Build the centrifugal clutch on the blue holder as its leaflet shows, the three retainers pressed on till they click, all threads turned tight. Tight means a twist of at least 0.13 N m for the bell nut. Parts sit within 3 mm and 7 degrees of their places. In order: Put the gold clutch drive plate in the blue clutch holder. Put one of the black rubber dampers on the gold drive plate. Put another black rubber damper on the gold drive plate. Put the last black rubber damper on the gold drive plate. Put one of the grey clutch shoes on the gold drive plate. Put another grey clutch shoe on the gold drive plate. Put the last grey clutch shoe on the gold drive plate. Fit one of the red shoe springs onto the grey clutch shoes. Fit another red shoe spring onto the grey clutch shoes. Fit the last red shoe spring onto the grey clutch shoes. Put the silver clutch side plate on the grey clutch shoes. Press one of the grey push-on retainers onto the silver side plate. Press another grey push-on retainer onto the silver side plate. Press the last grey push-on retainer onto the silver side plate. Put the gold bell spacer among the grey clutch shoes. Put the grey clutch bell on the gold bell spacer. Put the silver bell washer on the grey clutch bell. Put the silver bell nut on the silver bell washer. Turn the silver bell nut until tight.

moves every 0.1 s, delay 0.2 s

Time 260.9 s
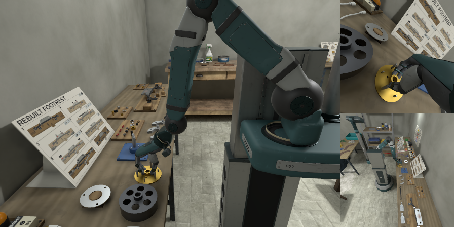C523 R474622401500600500404500529018t515529624i523562625m506562625e525484390

R468470490500495500500
R464467489500495500500
R464468489500496500500
R464469489500496500500
R464469489500496501500
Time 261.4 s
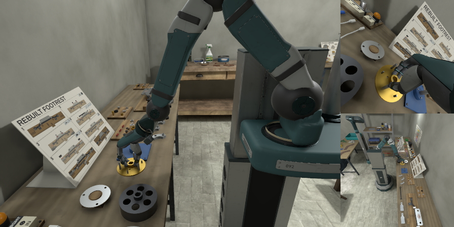C523 R457607396501600500402501521018t515529624i523562625m506562625e530478384

R470473490500497501500
R476479492500498500500
R483485494
R489490496500499501500
R495494498
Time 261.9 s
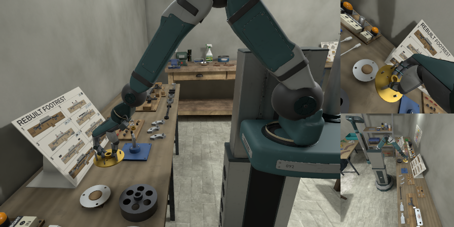C523 R442595392501600500401501516018t515529624i523562625m506562625e531477381

hold
hold
R500499500
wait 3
B502500496
B506500486
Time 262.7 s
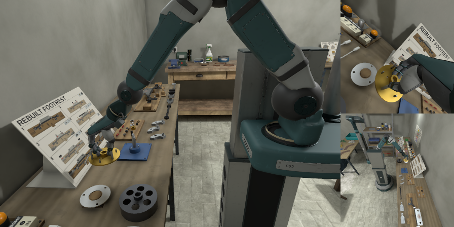C523 R441593391500600500401500516018t515529624i523562625m506562625e531477381

B513500471
R500499500 B520499456
B526499444
R500499501 B529498437
B532498431
